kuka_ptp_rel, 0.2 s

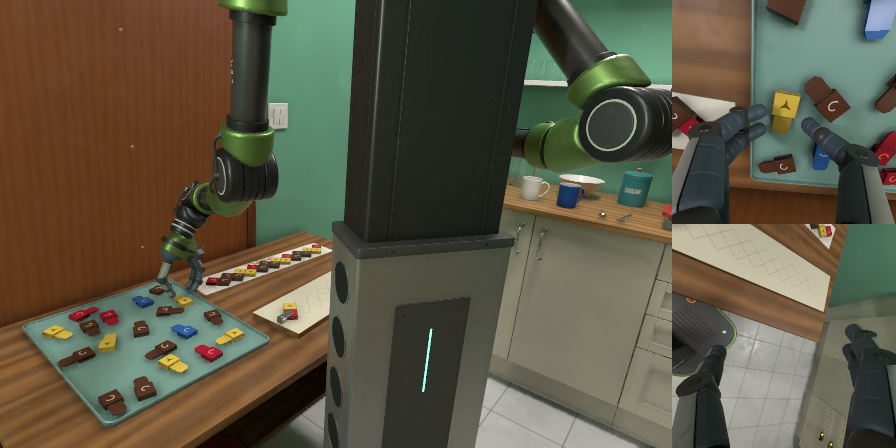R joints -8 -56 141 19 -85 30, 203 -178 244, 56 0 -83, 72 -49 48, 126, tips 0 -75 146, 12 74 147, -12 74 147. L joints 14 2 72 -37 -90 -65, 404 370 45, 0 0 -100, -56 83 0, 38, tips 0 28 145, 12 -27 146, -12 -27 147. Torso joints 827. Base. Camera -675 320 570, 90 -30 -31, -30 -95 5

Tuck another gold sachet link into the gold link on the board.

R: PTP_REL {A1 0.11, A2 -0.01, A3 0.00, A4 0.00, A5 -0.02, A6 -0.11}
L: PTP_REL {A1 -0.44, A2 -1.07, A3 0.67, A4 -0.54, A5 1.47, A6 -1.24}
L: GRIP(31.8)
L: SET_thumb({thumb_x 0.0, thumb_y -0.2, thumb_z 0.0})
L: SET_index({index_x 0.0, index_y -0.8, index_z 0.0})
L: SET_middle({middle_x 0.0, middle_y 0.1, middle_z 0.0})
